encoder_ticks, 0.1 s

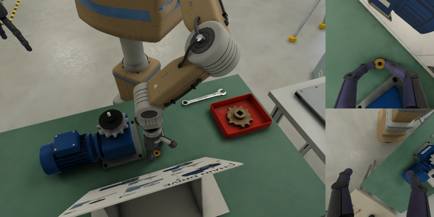R joints 121 24 -101 107 -84 27 81, 363 -190 339, 0 0 -100, 0 100 0, 126, tips 0 -74 146, 0 74 147. L joints 79 44 -122 96 -50 -12 -37, 332 341 15, 0 0 -100, 100 6 0, 20, tips 0 19 145, 0 -17 145. Torso joints 656. Base. Camera 604 595 718, -51 -38 -77, -54 84 -6
3421,2326,896,3265,1097,2354,2973,126,0,-74,146,0,74,147,2943,2552,657,3138,1478,1909,1629,20,0,19,145,0,-17,145,656,0,0,2048

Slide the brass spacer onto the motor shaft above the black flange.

3422,2326,896,3266,1097,2355,2974,126,0,-74,146,0,74,147,2962,2560,662,3162,1455,1913,1643,5,0,2,139,0,5,135,656,0,0,2048
